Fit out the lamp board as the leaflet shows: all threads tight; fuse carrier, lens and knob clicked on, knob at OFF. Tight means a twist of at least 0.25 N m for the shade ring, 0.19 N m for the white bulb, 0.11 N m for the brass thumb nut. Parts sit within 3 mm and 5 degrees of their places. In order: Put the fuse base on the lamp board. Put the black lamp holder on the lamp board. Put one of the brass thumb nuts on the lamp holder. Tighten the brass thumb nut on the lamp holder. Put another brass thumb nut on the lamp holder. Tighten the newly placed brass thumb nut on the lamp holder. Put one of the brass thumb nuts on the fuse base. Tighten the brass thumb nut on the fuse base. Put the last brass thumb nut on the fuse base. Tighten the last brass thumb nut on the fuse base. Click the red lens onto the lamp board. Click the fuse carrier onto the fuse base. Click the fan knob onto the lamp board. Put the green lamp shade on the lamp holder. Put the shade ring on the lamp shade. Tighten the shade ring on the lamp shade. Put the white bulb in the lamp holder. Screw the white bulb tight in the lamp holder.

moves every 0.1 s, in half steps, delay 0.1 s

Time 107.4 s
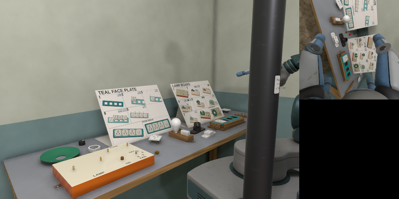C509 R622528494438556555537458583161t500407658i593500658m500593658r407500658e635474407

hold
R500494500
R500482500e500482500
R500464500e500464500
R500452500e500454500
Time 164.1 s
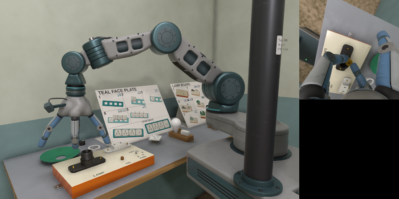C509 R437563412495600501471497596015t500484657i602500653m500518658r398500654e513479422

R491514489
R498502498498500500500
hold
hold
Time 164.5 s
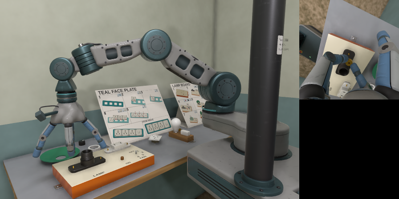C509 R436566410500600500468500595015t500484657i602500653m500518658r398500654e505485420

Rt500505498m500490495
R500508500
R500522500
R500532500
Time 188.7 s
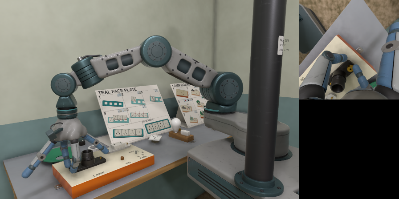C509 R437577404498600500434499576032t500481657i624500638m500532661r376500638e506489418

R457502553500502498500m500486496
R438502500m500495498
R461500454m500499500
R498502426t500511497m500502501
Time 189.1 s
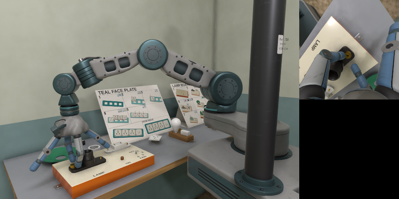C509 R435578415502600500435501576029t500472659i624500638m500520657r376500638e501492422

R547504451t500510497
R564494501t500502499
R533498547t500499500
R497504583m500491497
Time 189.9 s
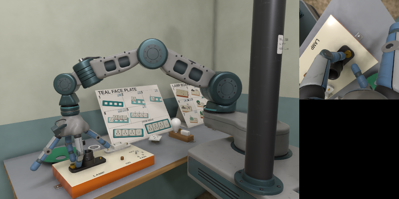C509 R435578416503600500436502577030t500472659i624500638m500520657r376500638e501491423

R504496457501528508500t500510498
R512500483t500511497
R508498501t500502499
R503498506500502500500t500498500
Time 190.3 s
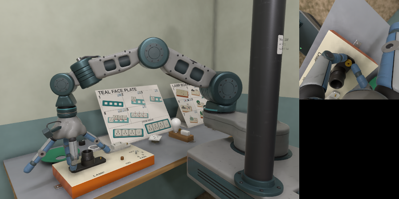C509 R435578409500600500446500584022t500481657i624500638m500521658r376500638e503490420

hold
R500498504500506500500t500504501m500494500
R500500502500514500500t500504500
R500500500500514500500t500505500m500494500
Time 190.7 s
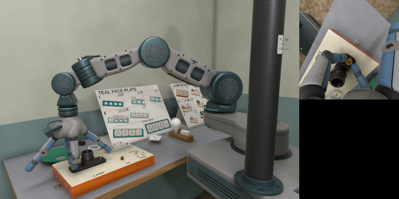C509 R436577410500600500448500585022t500480657i624500638m500520658r376500638e503490420

Rt500502499m500498499
R500500498t500510495i499500501m500485492r502500502
Rt500518490i496500504m500473483r504500504
R500502498t500523485i493500506m500465475r507500506
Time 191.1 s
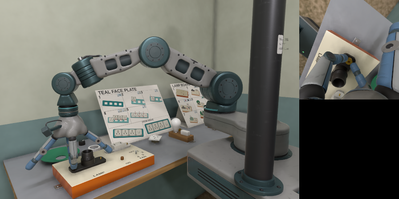C509 R436577410500600500454500589015t500483657i624500638m500517658r376500638e503490420

R502506500t500518490i493500506m500471481r507500505
R502510500500508500500t500514491i493500506r507500505
R502510500500520500500t500515491i493500505m500476483r507500505
R502512500500528498500t500516490i494500504m500475481r507500505
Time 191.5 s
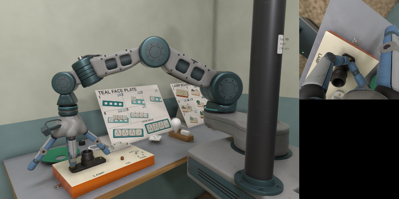C509 R435577410499600500456499590002t500489654i616500645m500510654r384500645e504490420

R502512500500530498500i495500504m500474481r507500505
R502512500500526498500i493500504r507500505
R502512500500520500500i494500504r507500504
R502512500500514498500i496500502r508500504
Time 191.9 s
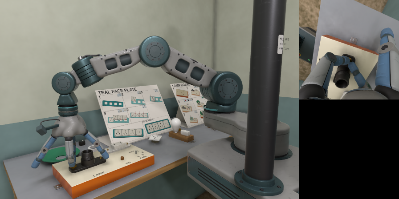C509 R435577410499600500474500597002t500489654i609500650m500510654r392500650e503489420

R502512500500512498500i496500502r507500504
R502512500500510498500r506500503
R500500500500500500500i496500502
Ri496500502
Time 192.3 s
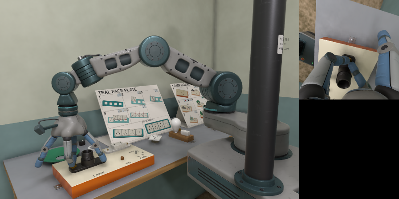C509 R435577410500600500482500598002t500489654i603500653m500510654r400500655e503489420

R500500500500498500500
Ri496500502
hold
hold
Rt500512492i504500498m500479485r495500498
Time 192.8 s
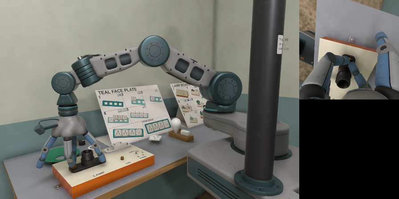C509 R435577410500600501480499598002t500489654i598500656m500510654r403500656e503489420

R502502498t500501499i514500492m500495496r484500491
Rt500491502i515500491m500509502r480500488
R502500498498500498500t500489503i521500485m500512503r482500487
Rt500488504i514500490m500514504r488500490
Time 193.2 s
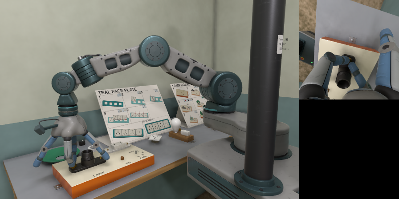C509 R435577410499600500480499598004t500488654i609500650m500511654r390500649e503489420

Rt500495502i510500491m500512504r492500493
R500502502t500499501m500505502
Rt500501500m500499500
hold
R500500502
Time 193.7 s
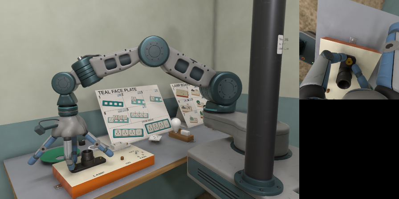C509 R436577410500600500480500598026t500478658i624500639m500523658r376500639e503489420

hold
hold
R500486504t500497500m500503500
R499470514500502502500
R502450542502506518500m500502500
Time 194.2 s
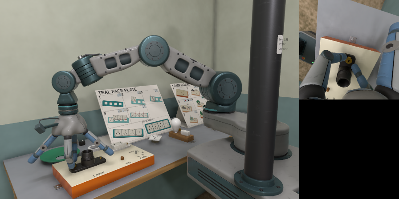C509 R435575410500600500480500598027t500477658i624500638m500523658r376500638e503489421

R503434568505510534500
R509430584511512549500
R507436586514514559500
R507438590516516561500
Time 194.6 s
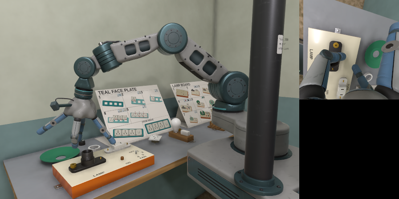C509 R435562425473596506489491599030t500475658i624500638m500524658r376500638e518479426

R508436596518518554500
R511436601512520537500
R517438605506522517500
R537450607501524506500
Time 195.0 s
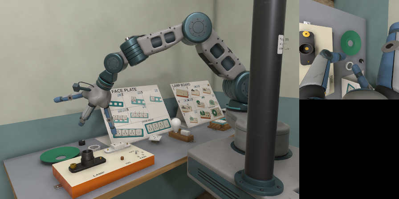C509 R437548447445581521508480598030t500475658i624500638m500524658r376500638e539471430

R561466600498524500500e551488525
R587488585498526500500
R604506570498526500500
R610516557498526498500
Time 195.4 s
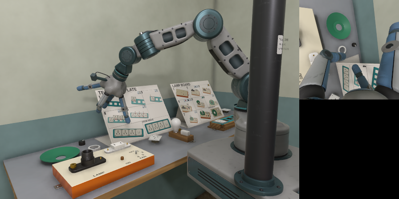C509 R452542467448580530526482595030t500475658i624500638m500524658r376500638e550467435

R612522555496526498500
R614524553496526498500
R614524553498526498500
R614524553498528498500
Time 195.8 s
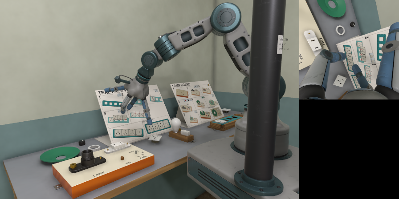C509 R477547478455581537544484588030t500475658i624500638m500524658r376500638e566463436

R612524553498528498500
R612522553500528498500
R614522553500528498500
R614524553500526496500
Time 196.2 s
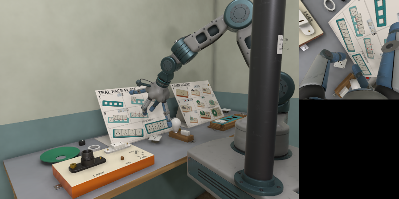C509 R501552490464582545561484578030t500475658i624500638m500524658r376500638e577460435

R614524555500526496500e540502494
R612524555502526496500
R614522553500526496500
R612522555485524490500
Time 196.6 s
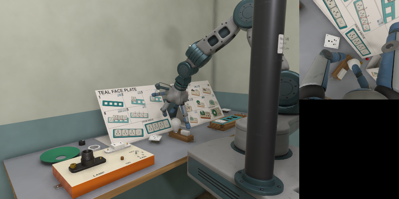C509 R526557501475582551574482565030t500475658i624500638m500524658r376500638e586459434

R610522557468522485500
R603522560452520483500
R589522567442516484500
R555528587440514488500
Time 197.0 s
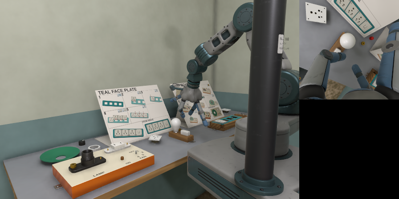C509 R550562513491595530582490556030t500475658i624500638m500524658r376500638e591461442

R521534606447514491500
R475536609467508493500
R442532599e436582599
R435524575500498500500
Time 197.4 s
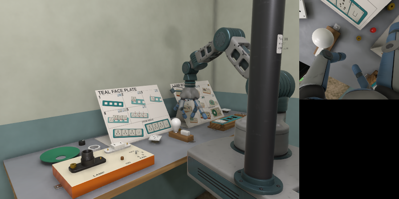C509 R551569533498600499586503551030t500475658i624500638m500524658r376500638e583475471

R449516554
R471508529
R487502509
hold
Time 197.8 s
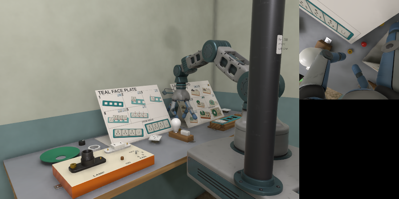C509 R543572543498600499586503552030t500475658i624500638m500524658r376500638e574485481

hold
hold
hold
hold
R500498498
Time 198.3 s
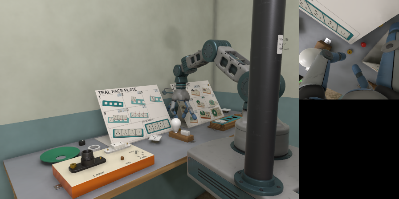C509 R543572543497600500586502552030t500475658i624500638m500524658r376500638e574485481

hold
hold
hold
R498524502502500500500
R496548502
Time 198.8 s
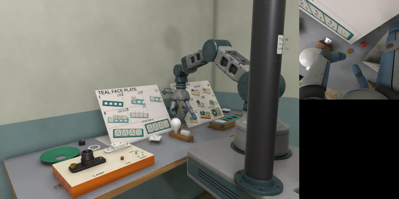C509 R543572543497600500586502552030t500475658i624500638m500524658r376500638e574485481

R496558502504498498500
R498554502
R498546500
R498538500
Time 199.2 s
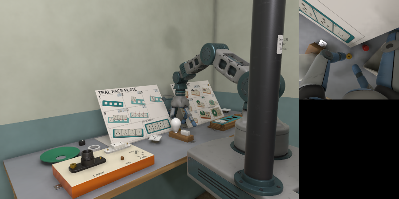C509 R542583543498600502585500552030t500475658i624500638m500524658r376500638e572489483

R498532500
R500526500
R500514500
hold
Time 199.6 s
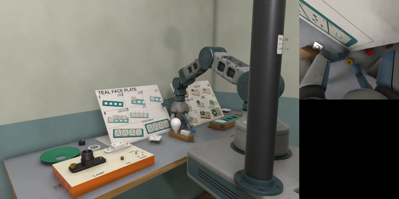C509 R542590543498600502585500552030t500475658i624500638m500524658r376500638e571492484

hold
Rt500505500m500495500
hold
Rt500505500m500495500
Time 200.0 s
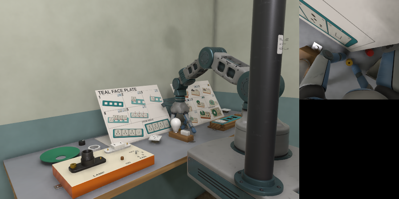C509 R542590544498600502585500552029t500476658i624500638m500524657r376500638e571492484

Rt500505500m500495500
Rt500505500m500495500
Rt500505500m500495500
Rt500502498m500496498
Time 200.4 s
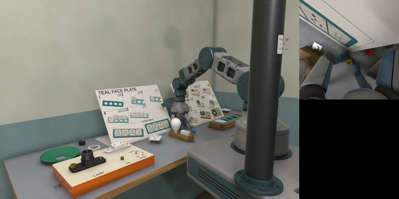C509 R542590544498600502585500552018t500482658i624500638m500518658r376500638e571492484

Rt500505496i497500503m500492495r503500503
Rt500505497i493500506r507500506
Rt500506498i493500506m500491496r507500506
Ri493500506r507500506
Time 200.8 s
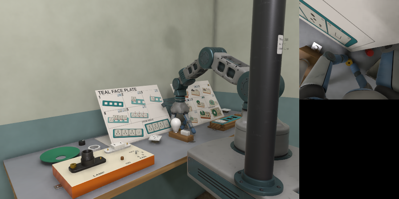C509 R542590544498600502585500552015t500483657i620500642m500517657r380500642e571492484

Ri493500505r507500505
Ri494500505r506500505
R500498500
R500492500i495500503r504500503
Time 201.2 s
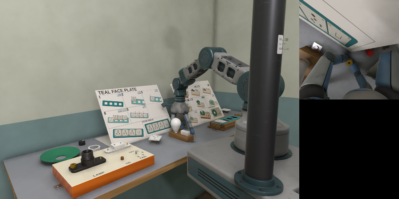C509 R542590544498600502585500552015t500484657i612500648m500518657r388500648e571492484

R504476496i499500501r501500501
R507458491r499500499
R514440482502500500500i498500501e523462469
R519424472502498502500i500500499e534450458
